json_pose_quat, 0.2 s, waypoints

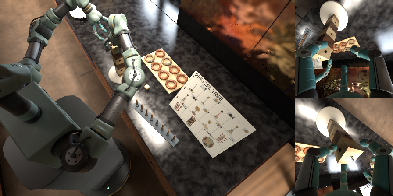R 561 185 1189, 11 38 -92, 26 88 39, 75, tips 0 -28 147, 47 27 147, -47 27 147. L 594 314 1207, 25 -40 -88, 31 90 -31, 75, tips 0 28 146, 48 -27 146, -47 -27 147. Base. Camera 130 -457 1888, 37 33 -87, 68 -74 1
{"right": {"position": [0.561, 0.185, 1.189], "rotation": [0.026, 0.141, 0.970, 0.198], "gripper": 0.075, "thumb": [0.000, -0.028, 0.147], "index": [0.047, 0.027, 0.147], "middle": [-0.047, 0.027, 0.147]}, "left": {"position": [0.594, 0.314, 1.207], "rotation": [0.157, 0.130, 0.962, -0.185], "gripper": 0.075, "thumb": [0.000, 0.028, 0.146], "index": [0.048, -0.027, 0.146], "middle": [-0.047, -0.027, 0.147]}, "base": [0.000, 0.000, 0.000]}

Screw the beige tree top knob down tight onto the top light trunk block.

{"right": {"position": [0.561, 0.186, 1.189]}, "left": {"index": [0.048, -0.027, 0.147]}}
